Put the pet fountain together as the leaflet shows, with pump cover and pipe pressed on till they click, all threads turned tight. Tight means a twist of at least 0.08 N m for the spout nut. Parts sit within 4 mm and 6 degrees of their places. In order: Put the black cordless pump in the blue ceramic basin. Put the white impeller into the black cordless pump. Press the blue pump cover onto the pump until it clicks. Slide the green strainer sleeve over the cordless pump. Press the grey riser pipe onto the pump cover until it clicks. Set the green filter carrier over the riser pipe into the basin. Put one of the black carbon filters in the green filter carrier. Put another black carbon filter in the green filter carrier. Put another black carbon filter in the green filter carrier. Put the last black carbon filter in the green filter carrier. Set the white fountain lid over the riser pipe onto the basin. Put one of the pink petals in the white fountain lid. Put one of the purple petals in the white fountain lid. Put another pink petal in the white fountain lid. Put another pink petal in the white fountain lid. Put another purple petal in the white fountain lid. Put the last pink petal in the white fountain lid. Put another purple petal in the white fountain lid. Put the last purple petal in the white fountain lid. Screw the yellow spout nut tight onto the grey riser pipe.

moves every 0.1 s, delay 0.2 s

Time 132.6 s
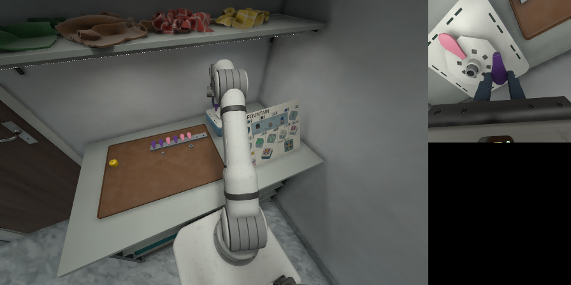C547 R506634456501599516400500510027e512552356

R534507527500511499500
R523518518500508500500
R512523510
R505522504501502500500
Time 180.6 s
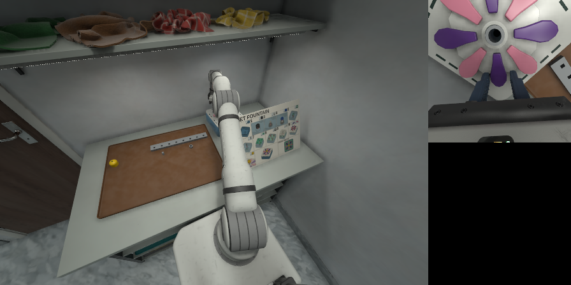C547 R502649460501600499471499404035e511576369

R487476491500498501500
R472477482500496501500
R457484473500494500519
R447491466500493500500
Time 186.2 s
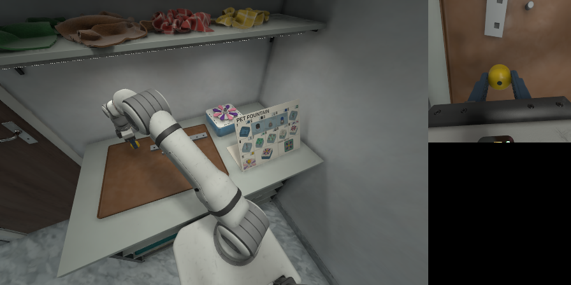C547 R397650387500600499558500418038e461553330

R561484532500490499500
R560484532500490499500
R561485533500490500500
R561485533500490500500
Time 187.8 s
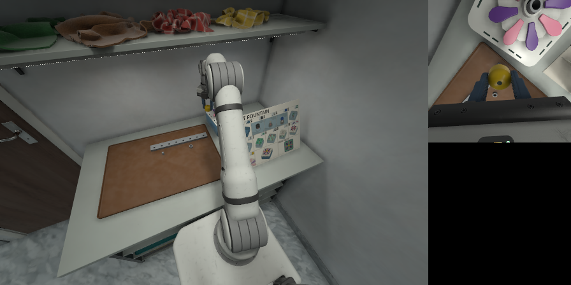C547 R497628440500600499593500463038e510547351

R546506525500492499500
R531514516501495499500
R516519508500497500500
R506516503500499500500
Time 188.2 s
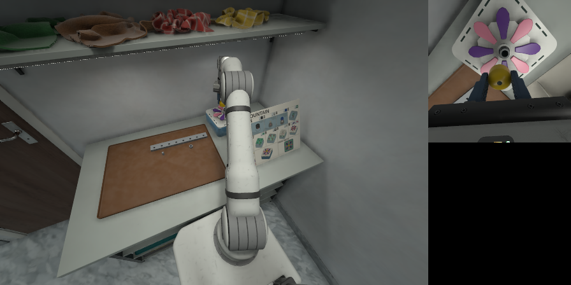C547 R515629450500600499596500473038e517554358

R501509501
hold
hold
hold
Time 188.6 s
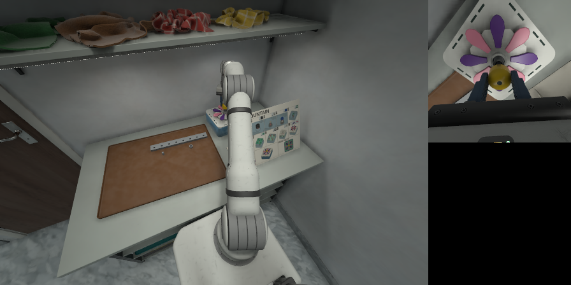C547 R517635451500600499597500475038e519558360

hold
R502503506
R503507511
R503511509
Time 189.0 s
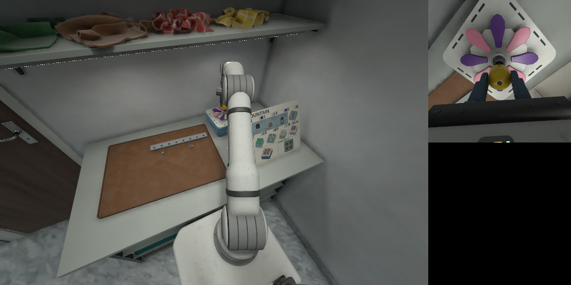C547 R517635452500600499597500475038e519559361

R501512503
R500511499
R500511500
R500508501
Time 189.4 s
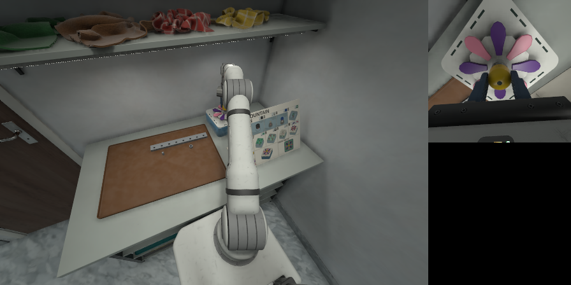C547 R518639454500600499597500475038e519563363

hold
hold
R500506500500524500500
R500507500500549500500
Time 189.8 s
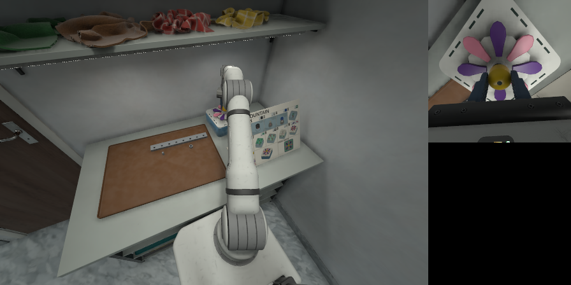C547 R518641455500600499597500475038e519564364

R500507500500562500500
R500507500500563500500
R500507500500563500500
R500507500500563500500
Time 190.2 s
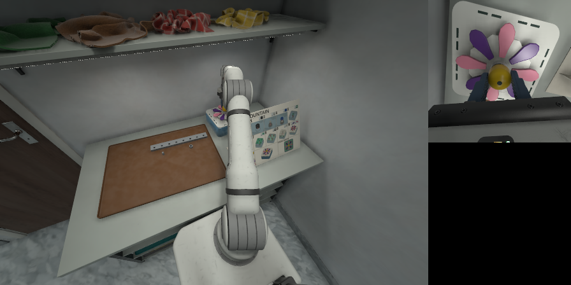C547 R518641455500600500562500421038e519564364

R500507500499563500500
R500507500499563500500
R500507500499564500500
R500507499500564500500
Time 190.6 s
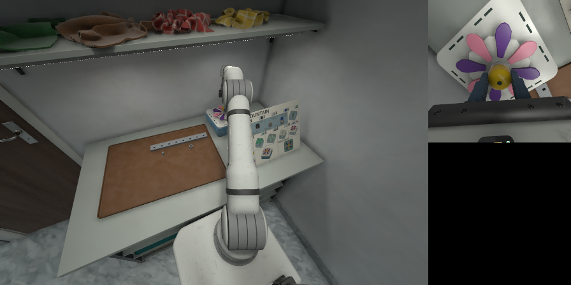C547 R518641455500600500479500402038e519563364

R500507499500563500500
R500507500499563500500
R500507500499563500500
R500507500499563500500
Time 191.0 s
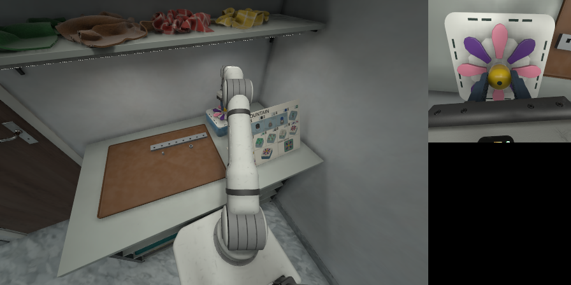C547 R518641454500600501411500454038e519563363

R499507499500563500500
R500507500499564500500
R500507500499564500500
R500507500499563500500
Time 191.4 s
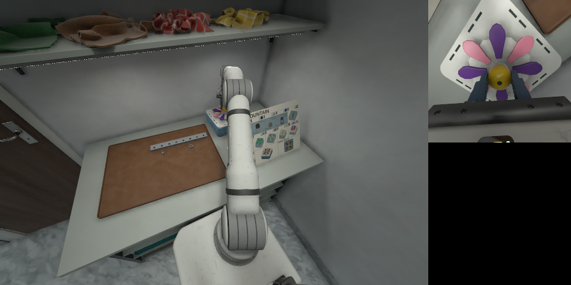C547 R518641454500600500408500540038e519563364

R499507500500563500500
R499507500500563500500
R500507500500563500500
R500507500500563501500
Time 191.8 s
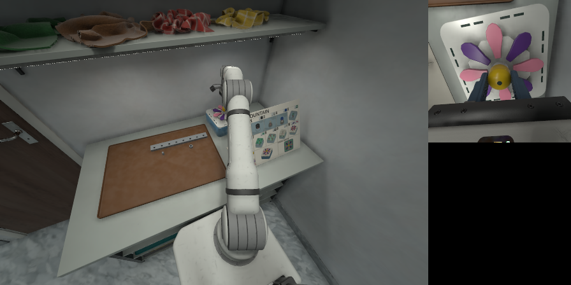C547 R518641455501600500483500599038e519564364

R500506500500564501500
R500504500500564500500
R500502500500563500500
R500501500500559500500
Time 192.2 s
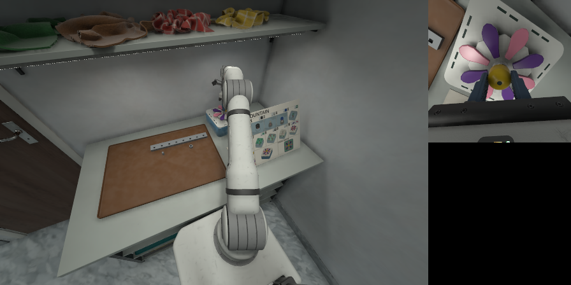C547 R518641454500600500557500582038e519564364

R500501500500539500500
R500501500500516500500
R500500500500503500500
hold
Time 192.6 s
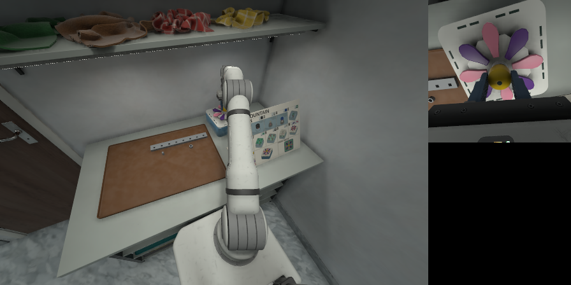C547 R518641454500600499596500529038e519564364

R500501500500500500512
hold
hold
hold
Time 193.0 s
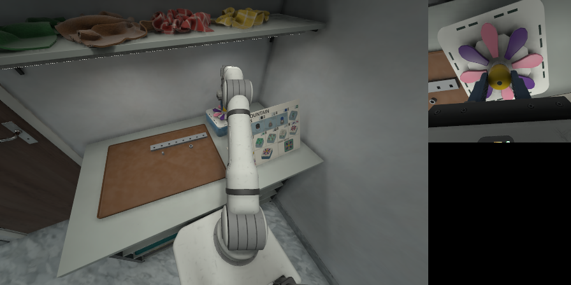C547 R518641454500600499596500528038e519564364

hold
R500499500
R500499500500496500500
R500500500500476500500
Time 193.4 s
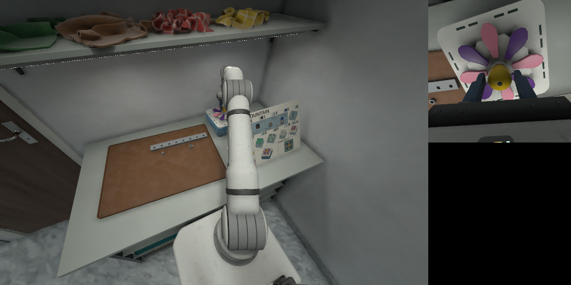C547 R518642454500600499596500528050e519564364

R500500500500453500500
R500500500500440500500
R500500500500437500500
R500500499500437500500
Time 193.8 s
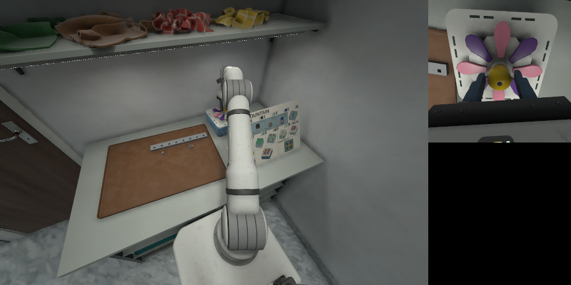C547 R518642454500600499575500566050e519564364

R500500499500438500500
R500499500500438500500
R500500500499437500500
R500500500499437500500
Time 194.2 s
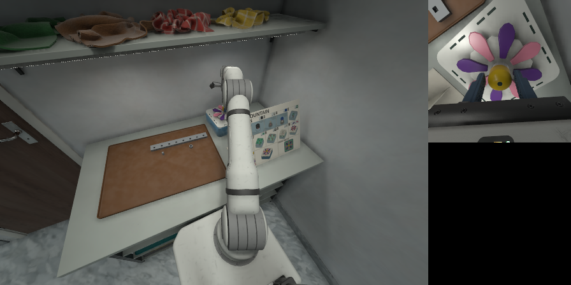C547 R518642454500600500497500600050e519563363

R500500500500437500500
R500500500500438501500
R500500499500438500500
R500500500500437500500
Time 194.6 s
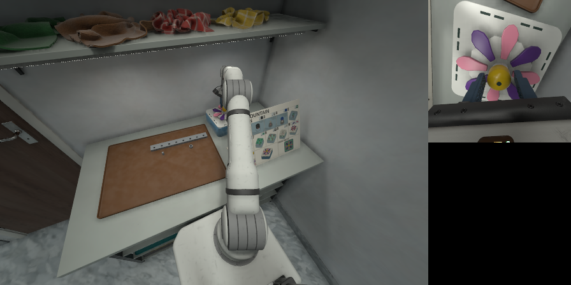C547 R518642454500600500414500552050e519564363

R500499500500437500500
R500500500500437500500
R501501499500438500500
R500500499500438500500
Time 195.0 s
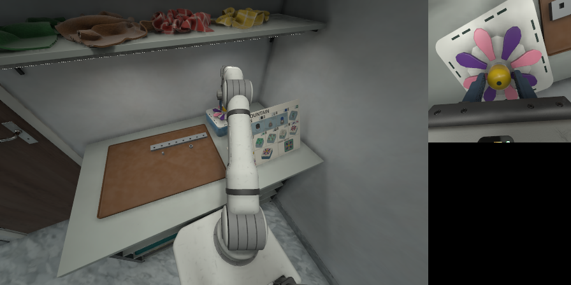C547 R518642454500600500406500467050e519564363

R500499500500437500500
R500500500500437500500
R500501500500437500500
R500500500500438500500
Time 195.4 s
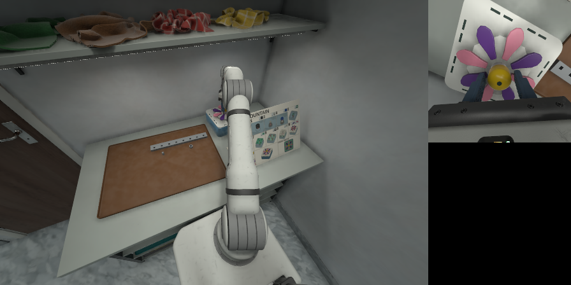C547 R518642454500600499466499406050e519564363

R500499500500438500500
R500500500500437500500
R500500499500437500500
R500500499500437500500
